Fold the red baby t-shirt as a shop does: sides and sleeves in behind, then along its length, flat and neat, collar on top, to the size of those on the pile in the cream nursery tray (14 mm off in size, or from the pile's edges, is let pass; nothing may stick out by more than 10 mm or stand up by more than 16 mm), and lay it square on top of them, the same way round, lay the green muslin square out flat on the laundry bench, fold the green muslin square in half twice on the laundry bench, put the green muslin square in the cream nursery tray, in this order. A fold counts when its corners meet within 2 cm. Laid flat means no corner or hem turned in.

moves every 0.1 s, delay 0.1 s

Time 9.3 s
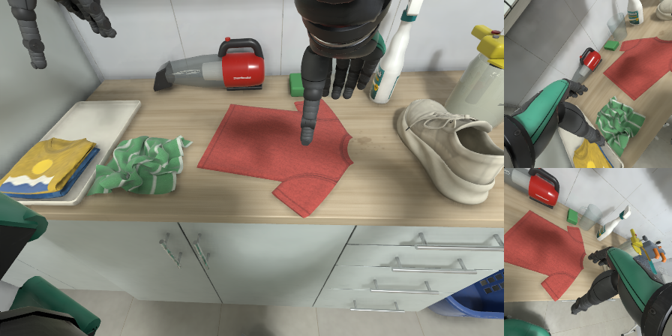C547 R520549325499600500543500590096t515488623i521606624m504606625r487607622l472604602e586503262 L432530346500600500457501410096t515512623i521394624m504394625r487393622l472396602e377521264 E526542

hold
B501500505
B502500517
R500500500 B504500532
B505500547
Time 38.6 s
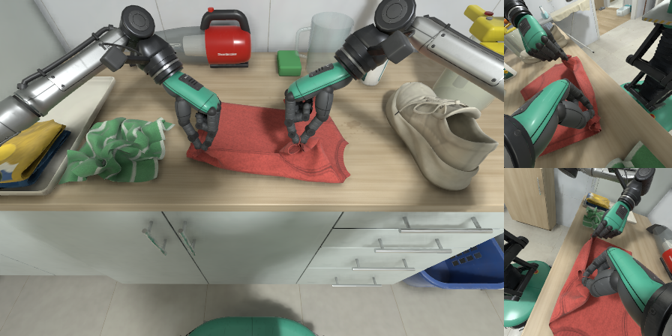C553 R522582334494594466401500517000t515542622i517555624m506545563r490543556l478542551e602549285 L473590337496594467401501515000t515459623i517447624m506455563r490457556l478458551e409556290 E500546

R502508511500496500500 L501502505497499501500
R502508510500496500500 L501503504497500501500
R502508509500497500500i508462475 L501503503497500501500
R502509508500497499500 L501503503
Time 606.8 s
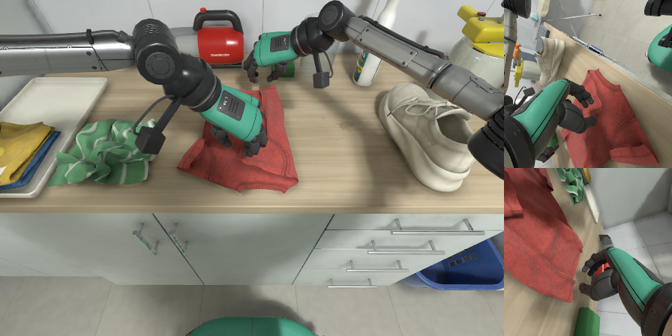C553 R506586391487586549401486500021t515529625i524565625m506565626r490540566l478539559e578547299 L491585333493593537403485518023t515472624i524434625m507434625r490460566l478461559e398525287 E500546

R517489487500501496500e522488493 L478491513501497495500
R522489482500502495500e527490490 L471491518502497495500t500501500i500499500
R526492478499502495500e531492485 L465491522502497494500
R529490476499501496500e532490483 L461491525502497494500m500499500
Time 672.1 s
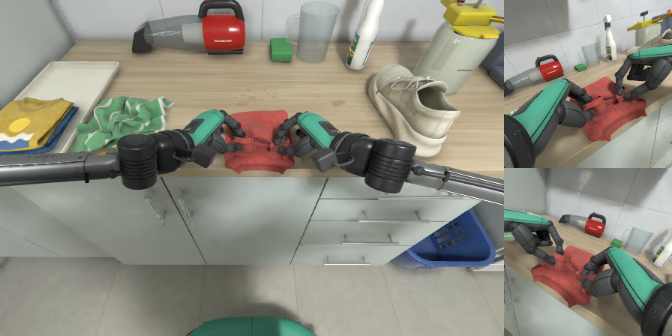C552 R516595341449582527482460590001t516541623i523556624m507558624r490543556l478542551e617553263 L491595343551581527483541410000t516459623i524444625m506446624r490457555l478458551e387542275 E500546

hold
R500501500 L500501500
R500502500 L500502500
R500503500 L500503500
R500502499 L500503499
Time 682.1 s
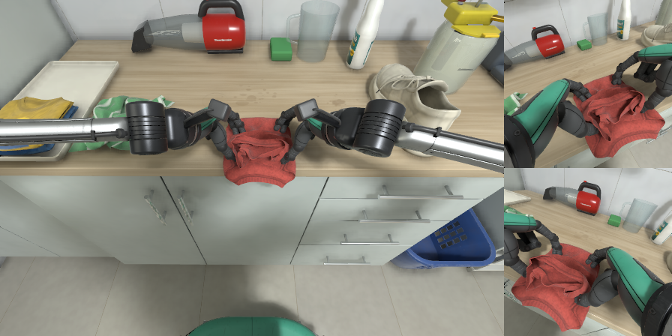C553 R516596344454589509496488599069t515505625i523590626m507588625r490541561l479540555e613550271 L490596344546588508494512401055t516488625i524418626m506418625r490459560l479460555e391536281 E500546

R500492499504499501500r500500502 L499493499504500500500t499501500i500499500m500499500r500500502l500501502e498496498
R501489498506499501500t500494500i501505500m500507500r500499503l501499503 L499490498505500501500t499507500i500494500m500493500l501501503e497496497
R501490497505498501500t500493500i501506500m500507500r500500502 L500489497505501501500t500504500i500499500m500497500r500500502e498499497
R501491497504497501500r500500502l500500502 L500491497504501501500t500506500i500494500m500494500r500500502l500500502e497498497
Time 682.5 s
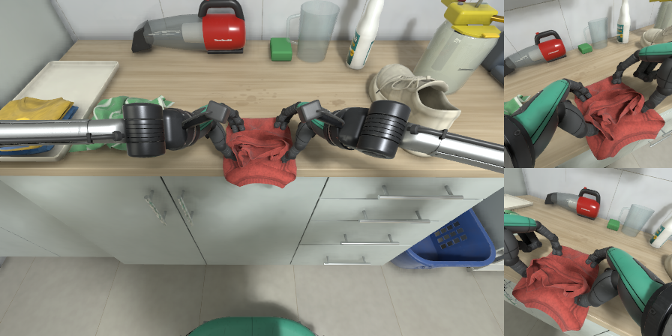C553 R517593344454588513495483598072t515503625i523591626m507590625r490540564l479540557e614550270 L490594344546588512494517402059t515490625i524416626m506416625r490459563l479461557e390535280 E500546

R501493497503498501500l500500501 L499493497503501502500t500502500i500498500m500498500
R501493496502498502500l500500501 L499494496502501503500t500507500i500492500m500493500r500500502l500500501
R501494495501498502500i500501500m500501500 L500494494501500505500t500502500i500498500m500498500r500501501
R502495494500498502500 L501494493501500507500t500507500i500493500m500493500
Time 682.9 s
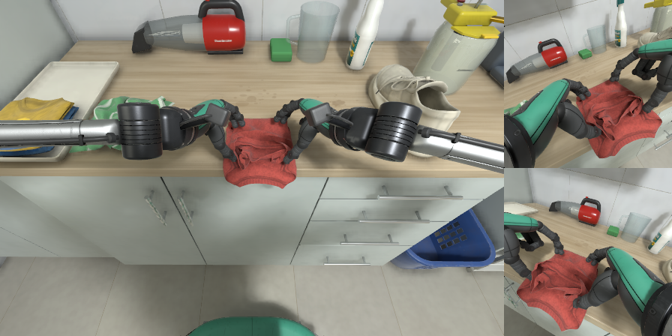C552 R517590342451586515492478597083t515497625i524596626m507596625r490540565l479539559e616548267 L489591342543589515491521403070t515496625i524411626m506411626r490459565l479461559e389534280 E500546

R502495493499497503500 L501494492501500509500t500503500i500497500m500497500
R502496491499497504500 L501495491500500510500t500505500i500495500m500495500
R501496491499498504500t500499500i500501500m500501500 L502495490500500511500m500497500
R502497491499498503500 L502496490501499512500
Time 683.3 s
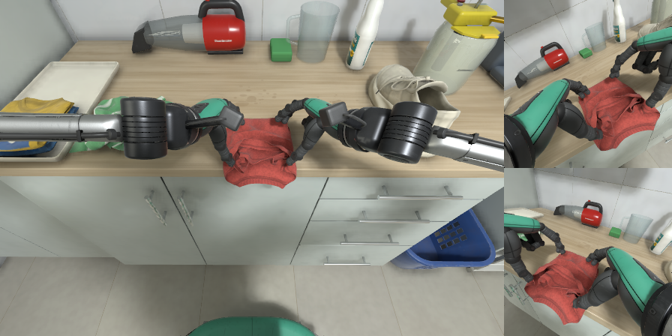C552 R517588339447584513489478597084t515497625i524597626m507596625r490540566l479539560e618547264 L489589339532593516489521403082t515502625i524405626m506405626r490460566l479461560e391531282 E500546

R502498492499497502500t500499500m500501500 L501497491502499512500t500501500i500499500
R501500492500497502500 L501499491502500511500
R501500493500497502500t500499500i500501500m500502500 L501500492502500511500t500501500i500499500m500499500e514490511
R502502494500497502500 L502502493502499511500
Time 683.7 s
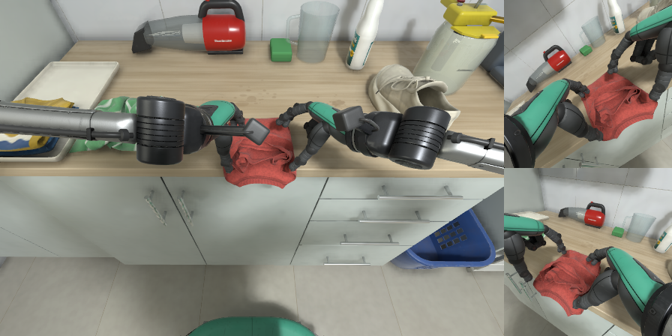C552 R518587335444582510486479597086t515496625i524598626m507597625r490540566l479539560e620546261 L489588335515597519486521403086t515504625i524402626m506403626r490460566l479461560e396528286 E500546

R502503494501497502500t500498500i500501500 L502503493503498512500t500501500i500499500m500498500
R501504493502497502500 L502504493504499512500
R501504493502497502500i499501500m500501500 L502504493504499511500
R501504494502497501500 L501505494503499509500
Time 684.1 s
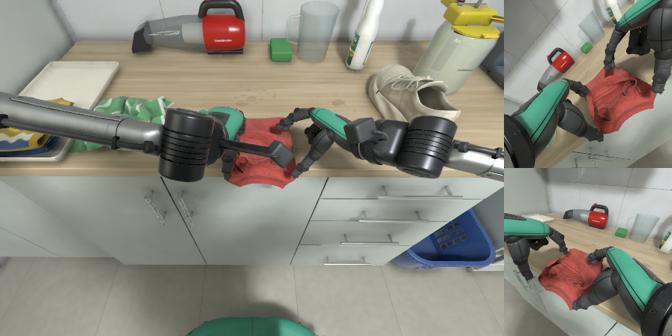C552 R518588332441580509482477596090t515494625i524599626m507599625r490540566l479539560e622545258 L489589332498597523484523404089t515505625i524401626m506401626r490460566l479461560e404525292 E500546

R501505494502498501500 L501505494503499507500
R500504496502499501500 L500504496502499504500
L500502498
hold
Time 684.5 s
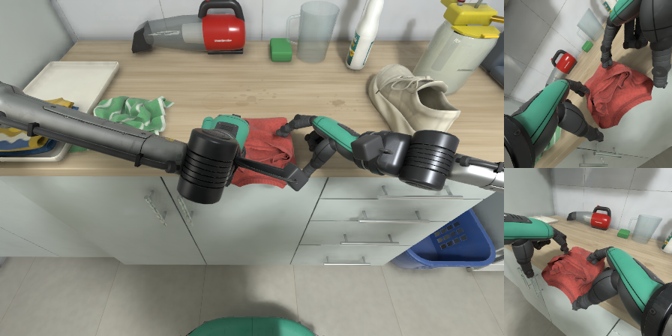C552 R519590330439579509480473594091t515494625i523600626m507600625r490540566l479539560e623545256 L489591330487595527483525405089t515505625i524401626m506401626r490460566l479461560e409525295 E500546

R500499500
Rt500499500i500501500m500501500 Lt500501500i500499500m500499500
R499499506498501500500 L501498506498500500500
R498498514495501500500t500499500i500501500m500502500 L502497513496500500500t501502500i500498500m500498500
R497498516494500499500 L502497516495499500500e503494501
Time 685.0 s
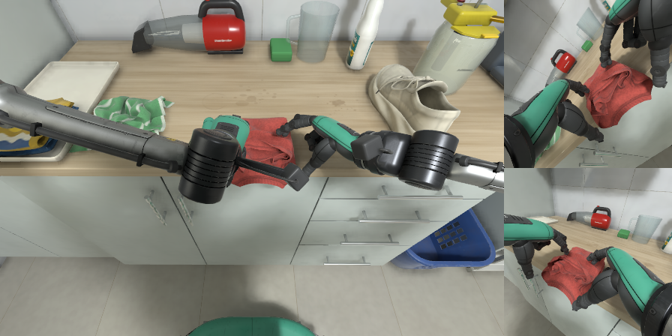C552 R519590331439579509480474595092t515493625i523601626m507600625r490540566l479539560e622545257 L490591331487596526483524404091t514506625i524400626m506400626r490460566l479461560e409525296 E500546

R497498515496500499500t500499500i500501500 L502498515495499500500t500501500
R498499512497501500500 L502498512t500501500
R499498508 L501498508498500500500i500499500m500499500
R499501505497501500500 L500502506497500500500t500501500
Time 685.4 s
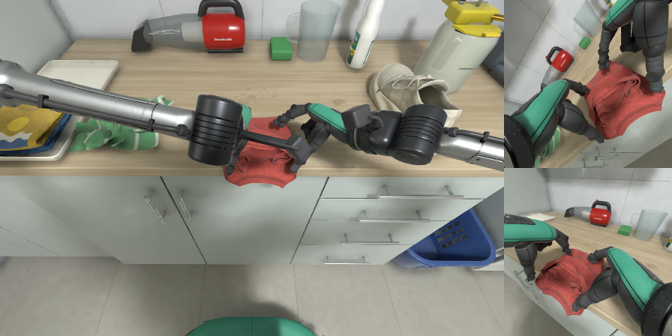C553 R518589337440580503481481596095t515492624i523602625m507602625r490540566l479539560e620545262 L490590337487597520484517403094t515508624i524399626m506399626r490460566l479461560e411523295 E500546

R500504504494501499500 L500505505495500501500m500499500
R500507504493500498500 L501507504493500501500t500501500
R500508503493500498500e496495509 L501507503493500501500t500499500i500499500
R500506499495500499500 L500506500495500501500t500497501m500501500
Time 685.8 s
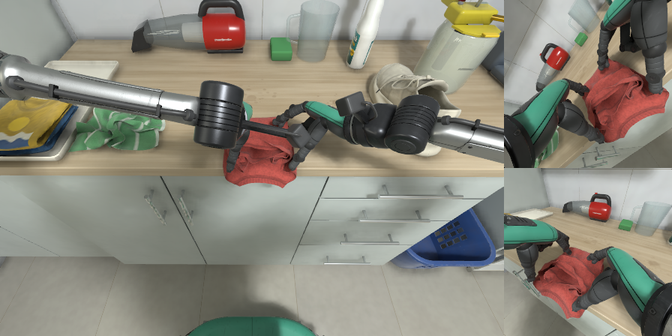C553 R517591339441580498481489598095t515492624i523602625m507602625r490540566l479539560e618545265 L491592339486598512484510402096t515508624i524398625m506398626r490460566l479461560e412524296 E500546

R501502497t500501500m500499500 L499503496t500499500m500500499
R500501493500499500500t500503501i500499500 L499502492t500499500i500502500m500499500
R500500490t500501500i500501500 L500501490501501500500t500494501m500503500r500500499l500500499
R500501489501499500500t500502500i500497500 L500501489502501501500t500498500m500504500r499500500l501500500
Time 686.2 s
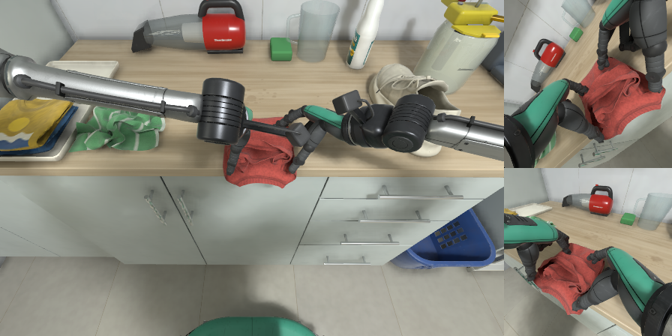C553 R517593338441581494481493598093t515493624i523602626m507601625r490540566l479539560e618544266 L490594337485599508484505401094t515507624i524399626m506398625r490460566l479461560e412525296 E500546

R500501489t500506501i500497501m500497500l500500499 L500501489t500497500i500499499m500505500l501500500
R500501490502499500500t500502500i500497500l500501500 L500501490501501501500i500497498m500504500r500500501l500500501
R500501490503499501500i501500500m500499500l500501500 L500501490502501500500i500498498m500503500e501498500
R500503490503499501500t500505501i500498500m500497500r500500499l500500499 L500502490503500500500i500501498m500503500
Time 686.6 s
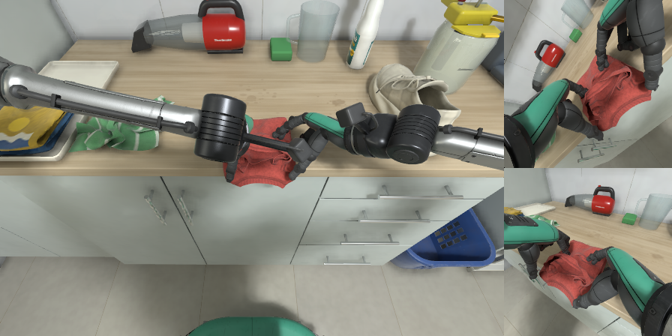C553 R517593333441581495479491597086t515497625i523599626m507599625r490540566l479539559e620544263 L490594333484598510483507402084t515503625i524405627m506403625r490460566l479461560e411525296 E500546

R499503489503500501500t500501500i500499500r500500501l500499500 L500503489504500500500t500499499i500502498m500503500
R499503490504500501500t500502499i500497499m500495500 L501503490504500500500t500497500i500492498m500503500
R499503491504500501500t500500499i500498499m500495500 L501503490504500499500t500499500i500492499m500501500
R499502493503500501500t500502499i500497499 L500503492504500500500t500493501i500502500m500504500r500500499l500500499
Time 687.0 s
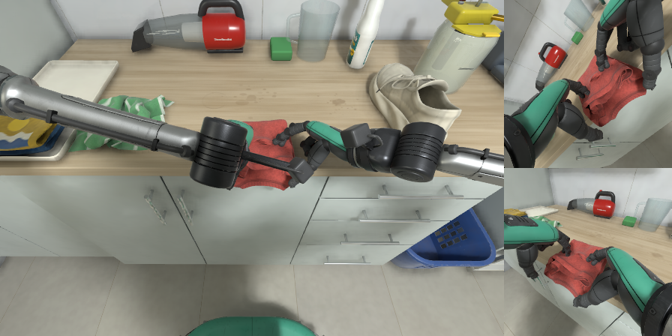C553 R517594329440580499479486597082t515499625i524597626m507596625r490540566l479539559e621545259 L491595329484597516483513402081t515501624i523404626m506406625r490460566l479461560e412525297 E500546

R500501495503500501500t500502500i500499500m500498500 L499502495t500498500i500504500m500501500r499500500
R500500497503500500500t500501500i500498500m500501500 L500500497502500500500i500504500
R500499499503500500500t500499500i500499500 L501498499504500500500t500505499m500495500
R500496501504500501500t500496500i500502500m500504500 L500496501505500500500
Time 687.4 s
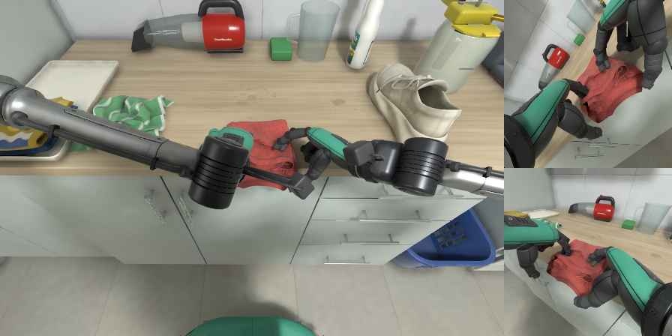C553 R517595327440580503479481596077t515501624i524594625m507593625r490540566l478539559e622546257 L491596326484597520483517403077t515498625i523404626m506408625r490460566l478461559e413526297 E500546

R500495501505500502500 L500495501506499500500r501500500l501500500
R500496501 L500496501
R501499500501500500500
hold
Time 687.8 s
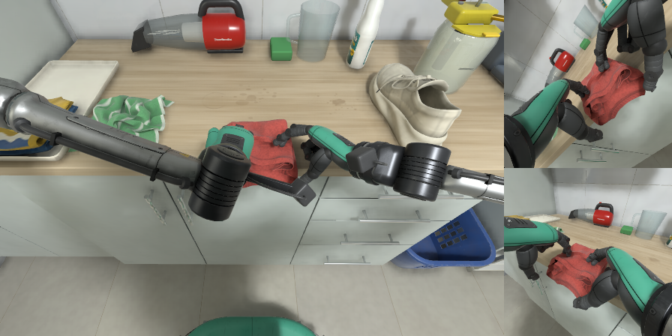C553 R517593328438578507480475595084t515497624i524596625m507596625r490540566l478539559e622547256 L491594327484595527484524404083t515502624i523404626m506404625r490460566l479461559e414526297 E500546

R500500500
Rt500501500 Lm500501500
R500500499 L499500498501500500500
R501501496501500500500i500499500m500499500 L498501496t500499500
R502502495 L498502496
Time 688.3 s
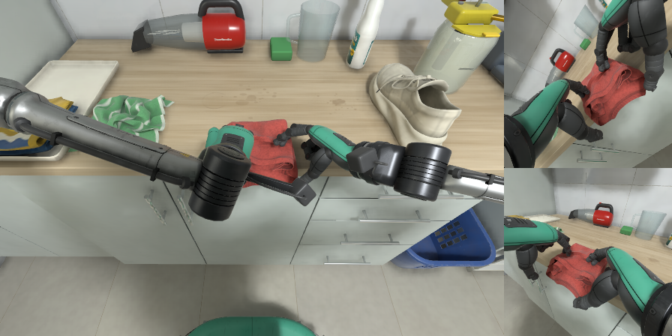C553 R517593327438578508480475595083t515498624i524596625m507596625r490540566l478539559e622547255 L491594327484595528484525405083t515502624i523404626m506404625r490460566l479461559e414526297 E500546

R502502496 L498502497
R500502498 L499503498i500501500
R500503500 L500503499e502499500
R500504500 L500504500e502497501
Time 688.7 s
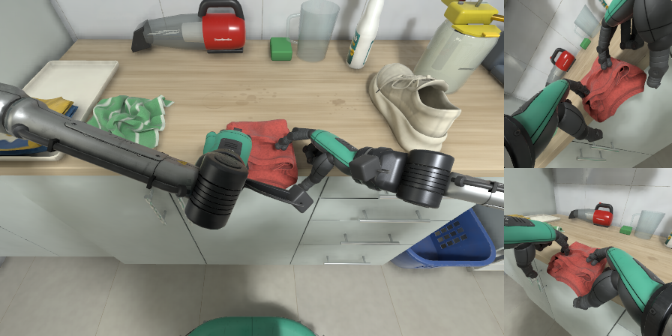C553 R518594326438578508480474594082t515498624i524595625m507596625r490540566l478539559e623547254 L490595326484595528484525405082t515501624i523404626m506405625r490460566l479461559e413527297 E500546

R500504499499500500500 L500504500e501499501
R500506500 L500506499e500504501
R500504501499500500500t500499500i500501500m500501500 L500504500499500500500t500501500i500499499
R500504501 L500504501i500499500
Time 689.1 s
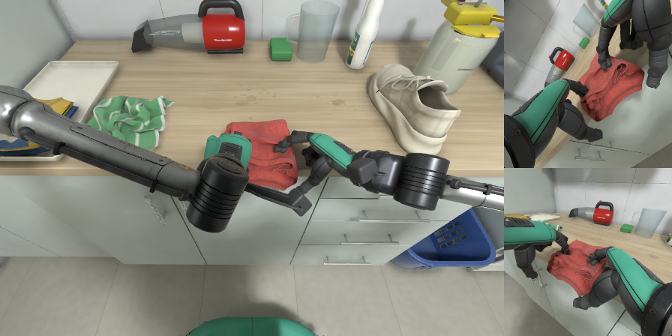C553 R518597326438578508480475595082t515498624i524595625m507596625r490540566l478539559e623548254 L490598326484595528484525405081t515501624i523405626m506405625r490460566l479461559e414528298 E500546

R500502502500500500500 L500502503m500499500
R500501503501500500500i500501500 L500501504501500500500t500501500
R500501503t500499500m500501500 L500500504
R500500503i500501500 L500500504501500500500t500501500i501498499m500499500
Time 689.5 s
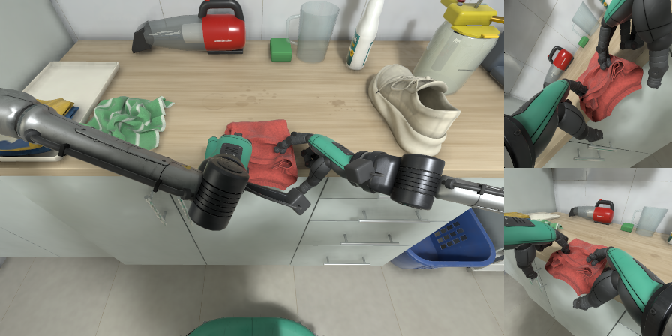C552 R518598327438578508480475595084t515497624i524596625m507596625r490540566l478539559e622548255 L490599327484595527484525405083t515502624i523404626m506404625r490460566l479461559e414528298 E500546

R500500504501500500500 L500501505
R500500504t500499500i500501500m500502500 L500501504t500501500i501497499m500498500
R500501503 L500500504501500500500i500498500
R500500502 L499500503m500499500
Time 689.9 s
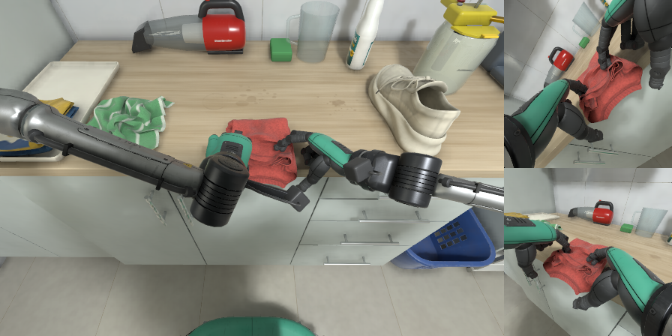C552 R518598329438578508480474594086t515496624i524597625m507597625r490540566l478539559e622549256 L490599329484595528484526405085t515503624i524402625m506403625r490460566l479461559e414529298 E500546

hold
L500500500
hold
Li500501500
Li500501501
Rt500499500i500501500
R500502500503500501500 L500502500503500499500t500502500i500499500m500499500
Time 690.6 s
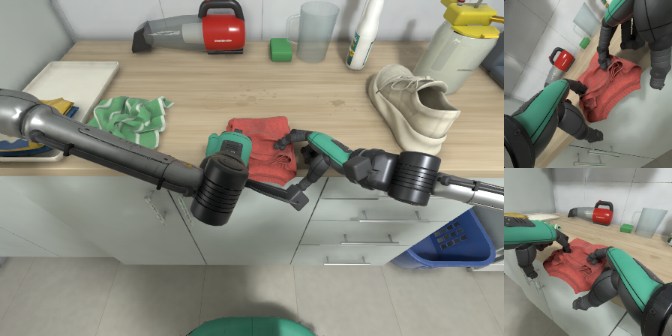C552 R518598329438578508480474594088t515495624i524598625m507598625r490540566l478539559e622549256 L490599329484594529484527405087t515504624i524402625m506402625r490460566l479461559e414529298 E500546

R500504499507500502500 L500505499508500498500t500501500i500499500
R500505499509500502500i500501500m500502500 L500506498511501498500t500502501i500498500m500498500
R500504499509500502500m500501500 L500506498511501498500i500499500m500499500e507507503
R500504500508500502500t500499500i500501500m500502500 L500506499510500498500t500502500i500498500m500498500
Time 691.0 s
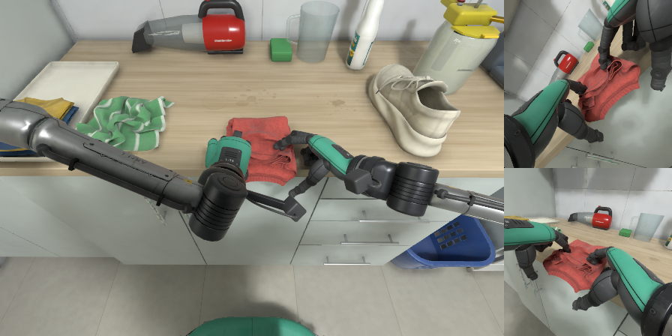C552 R518600329437576515480465592089t515494624i524599625m507599625r490540566l478539559e622552253 L490601329486591539484537408090t515506624i524400626m506401625r490460566l479461559e415531298 E500546

R500504500507500502500m500501500 L499505499509499499500
R499504500507500501500 L499505500508499499500
R499503500507500501500t501502500i500498500m500499500 L500505500507500499500t500499500i500499500m500501500
R499502501507500502500t501504501i500497501m499498500r500500499 L500504501507500499500t500498501
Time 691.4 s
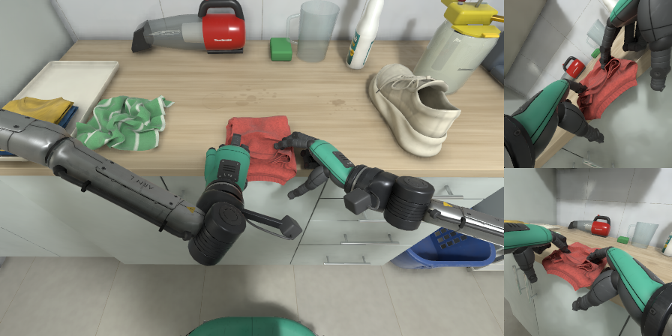C553 R518601329435572523481455587092t514493624i524600625m507600625r490540566l478539559e621558249 L490603330488585551485550414094t515507624i524398625m506399625r490460566l479461559e418535299 E500546

R499503502507500502500t500501500i500499500m500499500e495516489 L500504501508500498500t500492502i500503501m500504500r500500499l500500499
R499503502507500502500t500502500i500499500m500499500 L501503502508500498500t500498500i500502500m500502500r499500500l500500501
R499502502506500501500t500508501i500496500m500496500r500500499l500501499 L501502502507500499500t500499499i500503500m500502500e503509500
R499501502505500501500t500502500i500497500m500497500r500500501l500501500 L501501502506500499500t500501499i500501499m500502500r500500501l500500501
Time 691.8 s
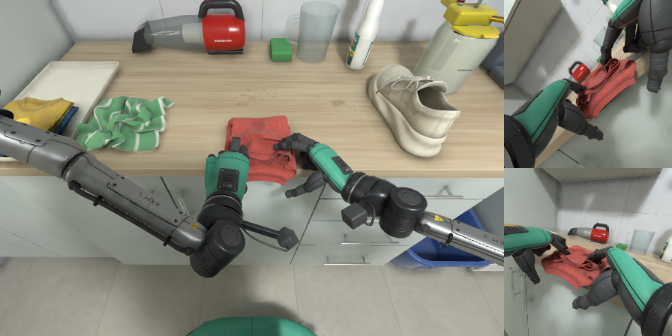C552 R518602331433568531482445582087t515496625i524598625m507599625r490540566l478539559e618566244 L490604331490579561486560421086t515502626i524400626m506402625r490460566l479461559e421538300 E500546

R499500503505500501500t500503500r499500500 L500501503505500499500t500498499i500500499m500503500e498511498
R499500503505500501500t500496499r500500501 L500501503505500499500t500496500i500504499m500505500
R499500504505501501500t500502499i500495500m500495500 L500500503505500499500t500496501i500495499m500502500r500500499l500500499e497511498
R500500503504501501500t500503500 L501500503504500499500t500499500i500492498
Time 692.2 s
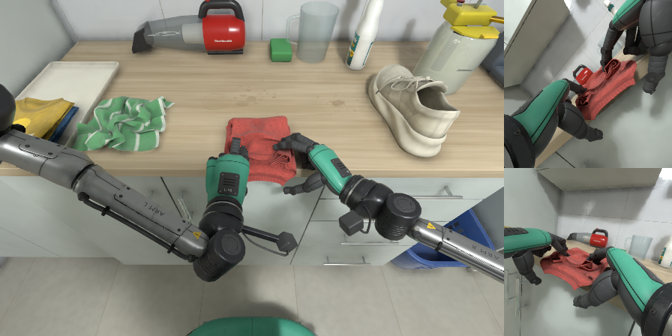C552 R517603332432564536483439577081t515500625i524595625m507596625r490540566l478540559e615572240 L490605332491573567487566426081t515501624i523404627m506405625r490460566l479461560e421543300 E500546

R500499502503500501500t500505500m500495500 L500500503503500499500t500496500i500498499m500504500e496509497
R499498502t500505500i500496500m500495500 L501498502501500500500t500498499i500508499e494507496
R499498501499500500500t500505500i500498500m500498500r500500499 L500497501498500501500t500497500i500511500m500505500r500500501l500500501e493504496
R499497501497500500500t499500500i500499500r499500500 L500497501496500501500t500496500i501510500m500504500e493500497
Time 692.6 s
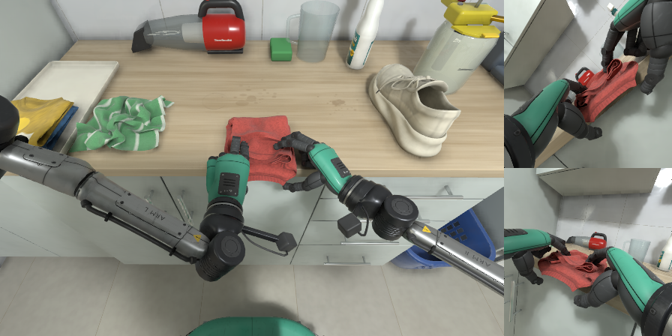C552 R517602333432562539484435575071t515504624i524590625m507590625r490540566l478540559e612577237 L491604333491570570488569429076t515497625i523403626m506409625r490460566l478461559e419546298 E500546

R499497501495500499500t500504500i500496500m500496500 L500496501494500501500t500495500i500499500r500499500l501500500
R499496501494500498500t500504500i500495500m500495500 L500495501492500501500t500501500i500498500m500501500
R501496501493500498500m500495500 L500495501491501501500t500497500i500503500m500504500
R501496501492500498500t500504500i500496500m500495500 L500494501490501502500t500496500i500510500m500505500
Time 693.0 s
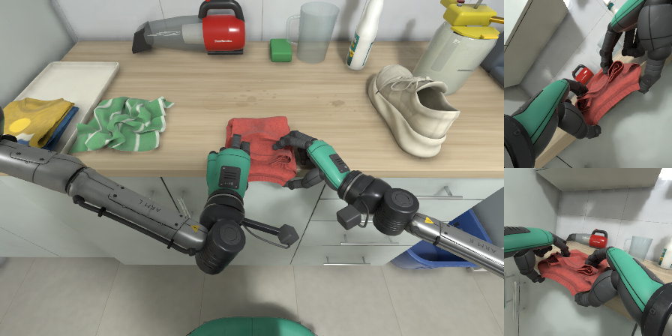C552 R517601333433565535483440579063t515508624i524585625m506586625r490540566l478540559e616570244 L490603333490576564487563423068t515493625i523408626m506412625r490460566l479461559e416545297 E500546

R501496501492500498500t500504500i500498500m500498500 L500494502490500502500t500496500i500511500m500505500
R500496502492500498500t501512499i500494500m500494499r500500497l501500498 L501495502490500502500t500496500i500504500m500504500
R501496502491500498500t501520497i499490499m500490498 L501495501490500502500t500496500i500504500m500504500
R501496502491500498500t501520497i499489499m500489498l501500497 L500495502489500502500i500504500e497489500
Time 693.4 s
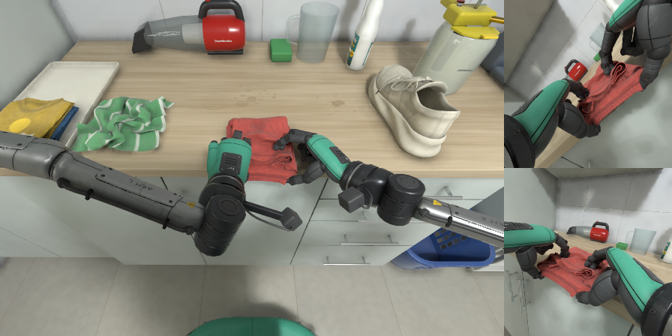C552 R517600334434570527482451585053t515514624i524581625m507582625r490540566l478540559e619560251 L491601334488585552485550415058t515490625i523417626m506418625r490459566l479461559e413542297 E500546

R500496501491500498500t501515497i499490498m499490498r500500497 L500495502489500502500t500496500m500503500e497488500
R500496502491500498500t500509499i500493500m499493500l501500498 L500496502489500502500t500496500i500504500m500503500
R500496503491500498500t499502500i500497500r500500497l501500498 L500496503488500502500t500495499m500503499
R500497502493500498500t499499501m500498501r500500497l500500498 L500497503491500502500t501487498i500507499m500507498r500500497l500500498
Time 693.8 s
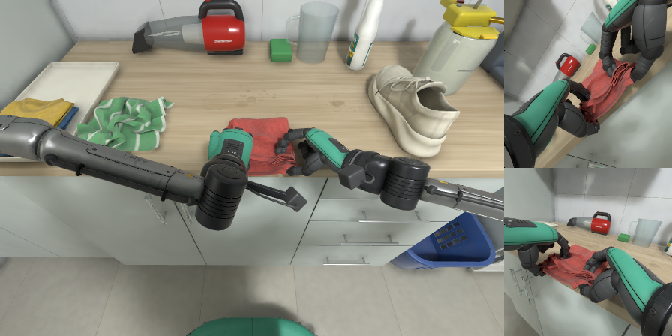C552 R517599334436575517481463591024t517530622i523568624m506570623r490540562l479540556e620552257 L491599334485592537484535408050t515486625i523419626m506421625r490459566l479461559e412538297 E500546

Rm500498501l500500498 Lt501480496i499511498m500511497
Rt499497501r500501498l500501498 Lt501485498m500509499r500500497l501500497
Ri501500501r500502500l500501500 Lt500494499i500507499r500500497
Rt499498501 Lt500503501i500503500m500501501l501500498
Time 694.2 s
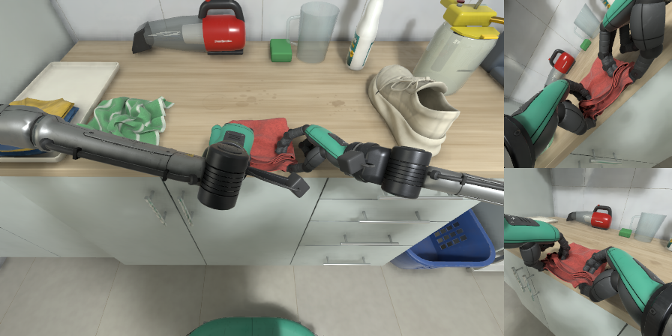C552 R517598334438577512480469593024t516529623i523568624m506569625r490540559l478540553e620549259 L491599334484594530483527405025t516469622i523427624m506431623r490459563l479461557e412536297 E500546

Rr500501502l501499502 Li500503500m500501501r500500497l500500498
Ri500499500r500500503l501499503 Lt499504502i500502501l500500498
Rr500499503 Lt499504502m500500501r499499498l500499499
Ri500499500l500500502 Lr499499500l500499500
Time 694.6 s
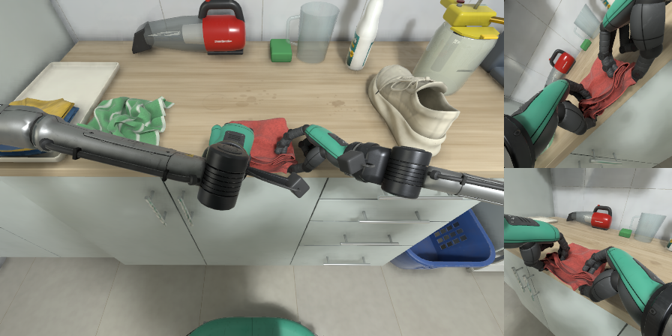C552 R517598334438577512480469593026t515527624i524567625m506569625r490541561l479540555e620549259 L491599334484594530483527405026t516472623i523429625m506433624r491460560l479461554e412536297 E500546

R500500500r500500502 Lt500501500i500502500m500501500r500499501l500499501
Rl500500501 Li500503500r500500502l500500502
Rm500498500r500500501 Lr500500502
R499499502498500500500m500499500l500500501 L500499501498500500500r500500502l500500502
R498497504495500499500t500501500i500499500r500499502l500499502 L501498504496500501500m500500501r500501505l500501504
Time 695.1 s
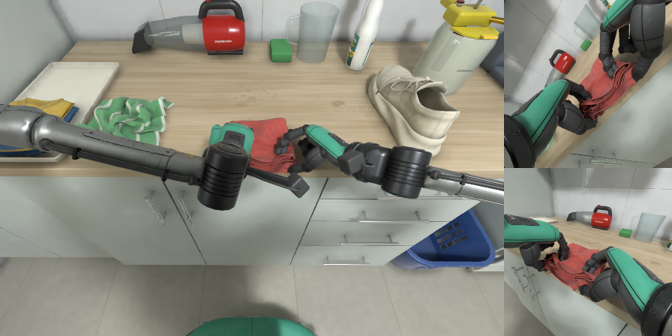C552 R517598334438577512480470593025t515527624i524567625m506568625r490541564l478540557e620549259 L491598334484594530483527405028t515474624i523429626m506433625r490459561l479460556e412536297 E500546

R498497504t500503500m500499500 L501498505t500499500
R499498503t501511498i499495499m500496499r500500499l501500500 L501499504t501491499i500505499m500503499r500500501l501501501
R500500502502500500500t501518495i499491498m500492497r500500497l501501497 L501500502502500499500t501484496i499508498m500507497r500500497l501500497
R500500502505500501500t502518494i499490497m500491497 L501500502504500499500t501481495i499510498m500509497l501500497
